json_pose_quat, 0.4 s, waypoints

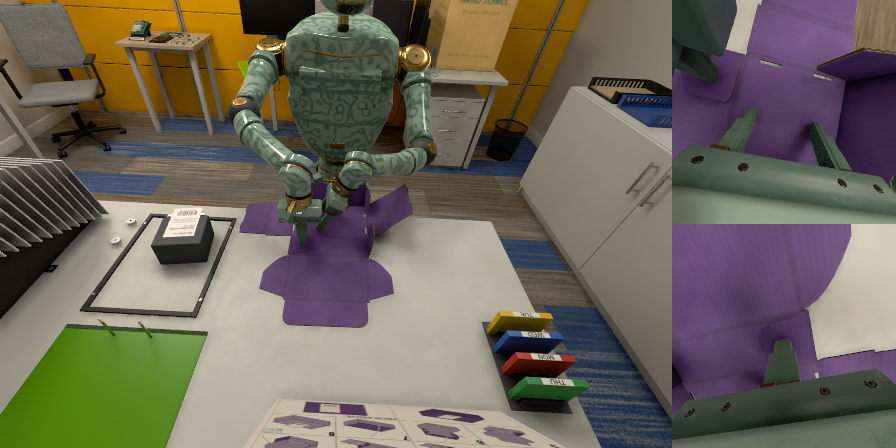R 652 -69 783, 12 5 -99, 3 -100 -5, 0. L 547 -27 778, 2 -47 -88, -100 -4 0, 72. Base. Camera 1256 37 1409, -73 -2 -68, -6 100 4
{"right": {"position": [0.652, -0.069, 0.783], "rotation": [0.024, -0.998, -0.013, -0.061], "gripper": 0.000}, "left": {"position": [0.547, -0.027, 0.778], "rotation": [0.169, 0.701, -0.670, 0.177], "gripper": 0.072}, "base": [0.000, 0.000, 0.000]}

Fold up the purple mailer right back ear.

{"right": {"position": [0.654, -0.107, 0.848], "rotation": [0.025, -0.997, -0.046, -0.055], "gripper": 0.001}, "left": {"position": [0.547, -0.027, 0.766], "rotation": [0.169, 0.702, -0.670, 0.170]}}
